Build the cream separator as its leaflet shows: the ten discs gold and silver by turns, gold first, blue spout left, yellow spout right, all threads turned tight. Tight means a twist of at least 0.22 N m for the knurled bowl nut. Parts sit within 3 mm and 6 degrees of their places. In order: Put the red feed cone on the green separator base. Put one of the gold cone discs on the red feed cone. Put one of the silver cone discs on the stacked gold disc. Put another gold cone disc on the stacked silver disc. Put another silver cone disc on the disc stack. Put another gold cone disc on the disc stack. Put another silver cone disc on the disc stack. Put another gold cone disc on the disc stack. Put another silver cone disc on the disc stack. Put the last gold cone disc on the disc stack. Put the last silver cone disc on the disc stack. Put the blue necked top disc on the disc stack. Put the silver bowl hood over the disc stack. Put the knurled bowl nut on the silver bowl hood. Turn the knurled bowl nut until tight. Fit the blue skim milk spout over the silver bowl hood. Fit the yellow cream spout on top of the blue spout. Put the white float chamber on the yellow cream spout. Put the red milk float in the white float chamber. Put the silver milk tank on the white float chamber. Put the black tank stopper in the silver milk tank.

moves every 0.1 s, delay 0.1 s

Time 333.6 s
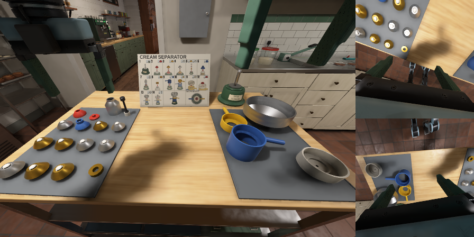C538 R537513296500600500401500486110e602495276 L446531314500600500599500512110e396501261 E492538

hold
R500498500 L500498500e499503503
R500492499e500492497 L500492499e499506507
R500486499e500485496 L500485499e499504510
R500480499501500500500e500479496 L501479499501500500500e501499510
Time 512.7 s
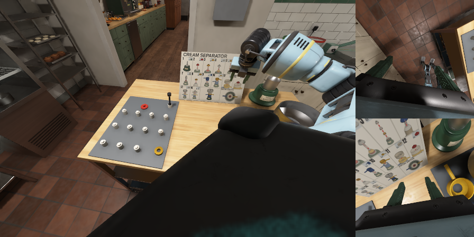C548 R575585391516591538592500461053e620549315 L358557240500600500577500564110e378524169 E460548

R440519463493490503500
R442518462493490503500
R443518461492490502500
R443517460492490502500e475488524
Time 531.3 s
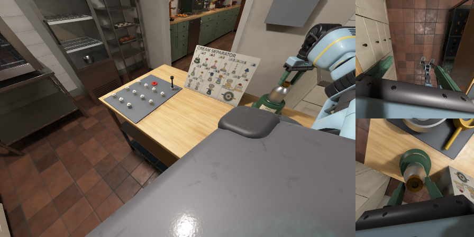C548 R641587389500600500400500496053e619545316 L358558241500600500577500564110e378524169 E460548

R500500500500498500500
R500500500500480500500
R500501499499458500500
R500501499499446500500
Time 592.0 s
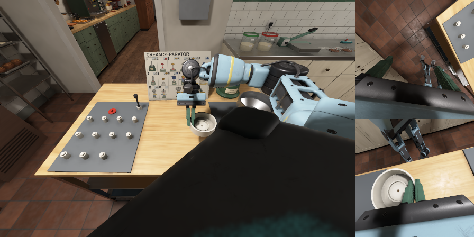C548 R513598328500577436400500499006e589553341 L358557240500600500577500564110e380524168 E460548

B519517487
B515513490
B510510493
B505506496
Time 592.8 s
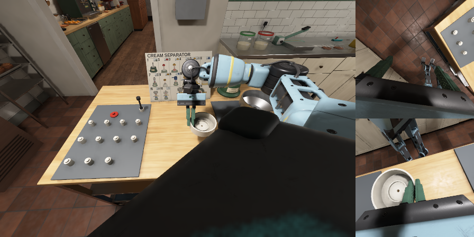C548 R513598328500577436400500499006e587553341 L358557240500600500577500564110e378524169 E460548

hold
hold
hold
hold
R505491508500508500500
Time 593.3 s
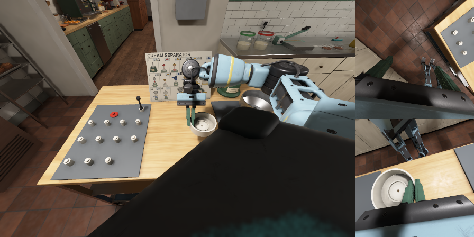C548 R513598328500577436400500499006e587553341 L358557240500600500577500564110e378524169 E460548

R511482517500518500500
R518481527500527500500
R523485533500533500500
R525488537500537500500
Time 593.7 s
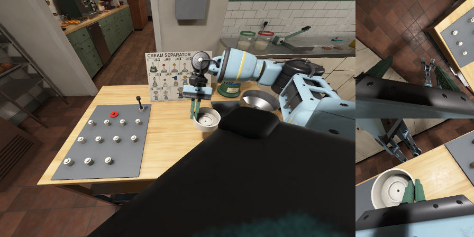C548 R517592335485577438403500523006e596551336 L358557240500600500577500564110e378524169 E460548

R526490539500538500500
R526491540500537500500
R526491540501537500500
R527491540501537499500
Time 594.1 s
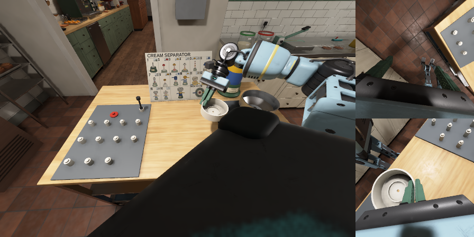C548 R528588351454576455430500571006e612546325 L358557240500600500577500564110e378524169 E460548

R528491541500537500500
R528491542500538500500
R529491541501538500500e515497480
R530491541501537500500
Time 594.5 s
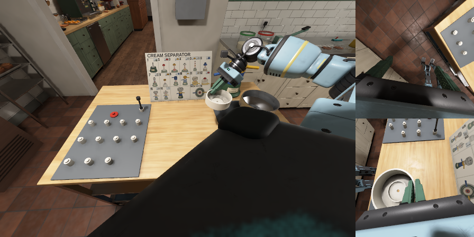C548 R540584369437577487479500598006e621542314 L358557240500600500577500564110e378524169 E460548

R531491541501537500500
R532491541500537500500
R532491540500537500500
R533490541501537500500
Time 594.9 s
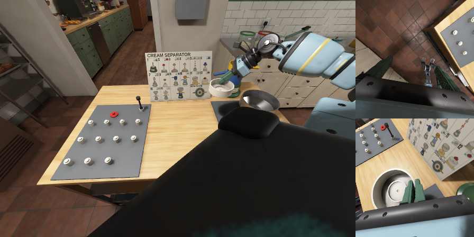C548 R555580389441577526541500591006e625540307 L358557240500600500577500564110e378524169 E460548

R533490541501537500500e499499502
R534491539501538499500
R535491539501538499500
R535492538500537500500
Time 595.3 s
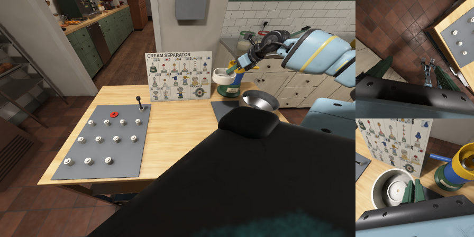C548 R568576405461577551580500560006e625540308 L358557241500600500577500564110e378524169 E460548

R535491538501537500500
R535491537501538499500
R534492534500537499500
R528493528500531500500
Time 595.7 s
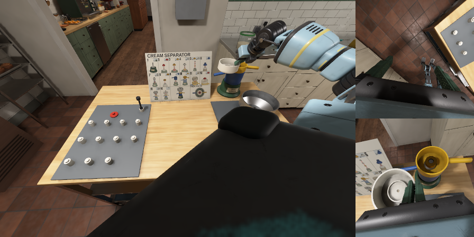C548 R584573421494577564600500509006e619542316 L358558241500600500577500564110e378524169 E460548

R521494521501524500500
R513496513501515499500
R506499506500507499500
R502500502
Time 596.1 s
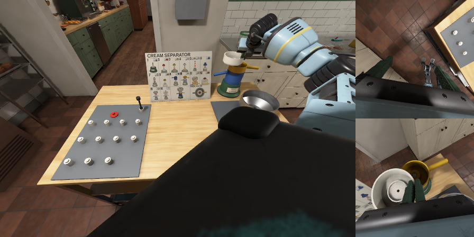C548 R594570431517576562596500473006e610545326 L358558241500600500577500564110e378524169 E460548

R500500501500501500500
R499500500
hold
hold
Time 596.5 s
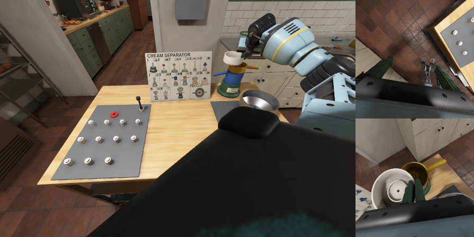C548 R594570432519576562595500470006e610546327 L358558241500600500577500564110e378524169 E460548

R510502505
R521504511
R526506515
R527507516
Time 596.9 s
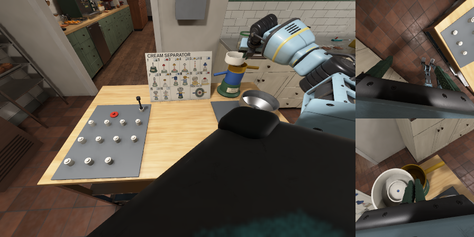C548 R599571434519577561595500470006e609546327 L358558241500600500577500564110e378524169 E460548

R521507512
R514507508
R507509504
R502511501
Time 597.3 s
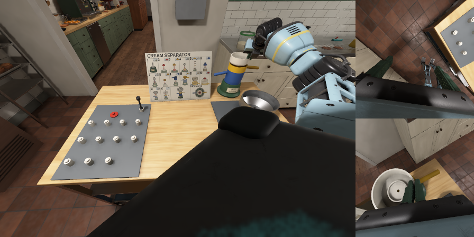C548 R608575439519577561595500470006e606547330 L358558241500600500577500564110e378524169 E460548

R500509499
R500505499
hold
R500501500
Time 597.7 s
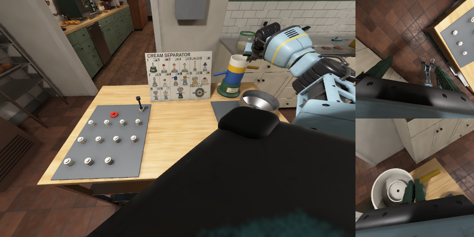C548 R608578440519576562595501470006e606548329 L358558241500600500577500564110e378524169 E460548

hold
hold
R500501501500500499513
hold
hold
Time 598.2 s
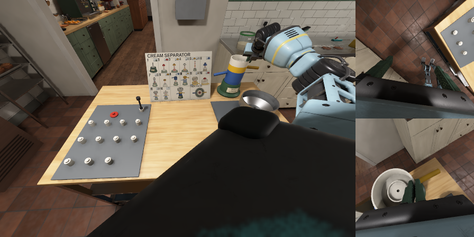C548 R608578440519577561595500470012e606548330 L358558241500600500577500564110e378524169 E460548

R500500500500500500500
hold
hold
R500485500
R499471500500500500514
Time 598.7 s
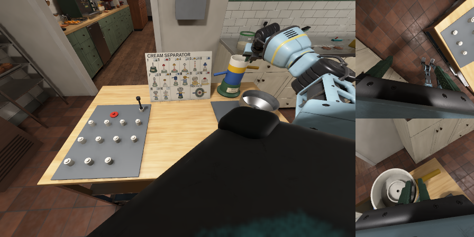C548 R608578440519577561595500470019e606548330 L358558241500600500577500564110e378524169 E460548

R493466498500499500500
R484470495500497500500
R467481491501494500500
R450493487501492500500
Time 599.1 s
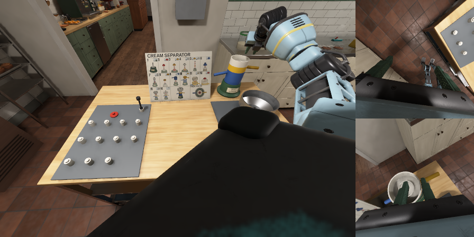C548 R603564438517576562596500474033e604546331 L358558241500600500577500564110e378524169 E460548

R440505483500490500500
R436511482500489500500
R435515481500489500500
R434516481501489500500
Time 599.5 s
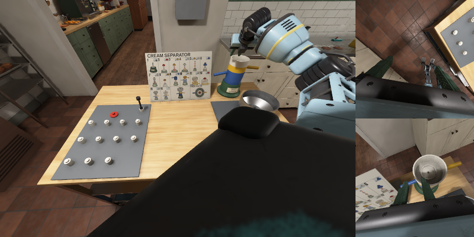C548 R574567430507576565599500490033e607547329 L358558241500600500577500564110e378524169 E460548

R434516481501488501500e494501506
R435516481500488501500
R435515481500489501500
R434516481500489500500
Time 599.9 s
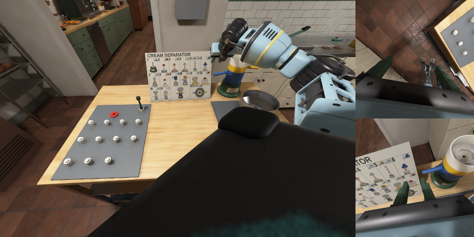C548 R549573422497575566600500505033e605547331 L358557240500600500577500564110e378524169 E460548

R435515481500489500500
R435515480500488500500
R436515480501488501500
R436515481501489501500
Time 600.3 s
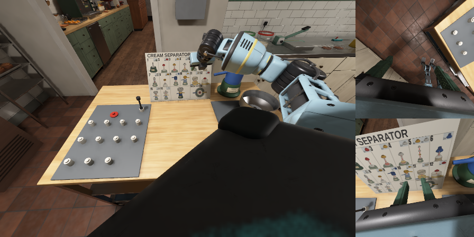C548 R521579414486574565598499522033e595552337 L358557240500600500577500564110e378524169 E460548

R435515481501489500500e466510514
R435515480501489500500e464509513
R436514480501489501500
R436515480500489501500
